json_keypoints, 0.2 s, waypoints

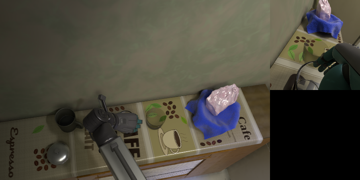R 676 -428 979, 18 -28 -94, -82 -57 1, 73, tips 15 1 123, 21 89 123, 4 88 123, -12 85 120, -28 86 105. Camera 460 -65 1982, 23 -43 -87, -83 -56 6
{"arm": {"points": [654.1, -394.4, 1091.8, 714.0, -401.0, 978.2, 638.0, -454.4, 979.1], "thumb": [15.4, 0.7, 122.7], "index": [20.7, 89.4, 122.7], "middle": [3.5, 87.8, 123.0], "ring": [-12.4, 85.2, 119.6], "little": [-28.0, 86.0, 105.3]}}

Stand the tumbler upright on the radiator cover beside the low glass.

{"arm": {"points": [653.7, -394.8, 1083.0, 707.6, -405.5, 969.5, 643.9, -450.3, 970.1], "thumb": [17.4, 23.8, 121.7], "index": [20.0, 74.8, 123.7], "middle": [3.7, 86.4, 122.9], "ring": [-12.4, 85.4, 119.6], "little": [-28.0, 85.2, 105.2]}}
